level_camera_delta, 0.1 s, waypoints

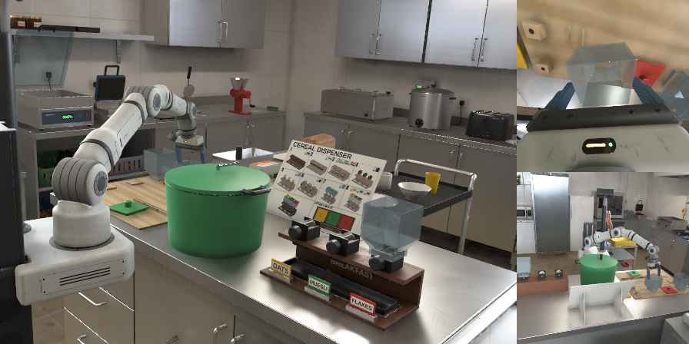R -242 503 2061, 11 98 18, -87 0 50, 110. Base. Camera 641, 1 25 97, 100 -5 0

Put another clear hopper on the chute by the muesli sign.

R501515503501500500500 B500500500
